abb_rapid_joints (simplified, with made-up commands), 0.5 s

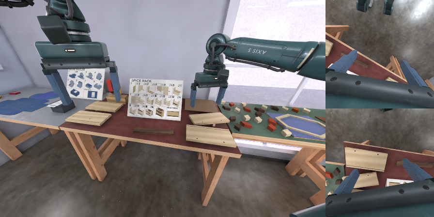R joints 127 45 -112 85 -65 98 -143, 487 -273 1059, 0 0 -100, 0 100 0, 110. L joints 143 26 -111 89 -44 97 -123, 402 110 1149, 0 0 -100, 0 100 0, 110. Torso joints 307. Base. Head -11 29. Camera 118 -17 1261, 86 -16 -49, -19 -98 0
T_ROB_R: MoveAbsJ [127.4,45.0,-112.0,85.1,-65.0,97.9,-143.2], v10, fine, tool0;
T_ROB_R: g_MoveTo 110.0;
T_ROB_L: MoveAbsJ [143.0,26.3,-111.1,89.2,-44.0,97.0,-123.2], v10, fine, tool0;
T_ROB_L: g_MoveTo 110.0;
Set_torso [306.8];
Set_base [0.0,0.0,0.0];
Set_head [-10.9,29.4];

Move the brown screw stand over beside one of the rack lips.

T_ROB_R: MoveAbsJ [127.3,44.9,-112.0,84.9,-65.0,97.9,-143.3], v150, fine, tool0;
T_ROB_L: MoveAbsJ [142.9,26.3,-111.2,89.0,-44.0,97.0,-123.3], v100, fine, tool0;
Set_base [45.9,-11.4,4.2];
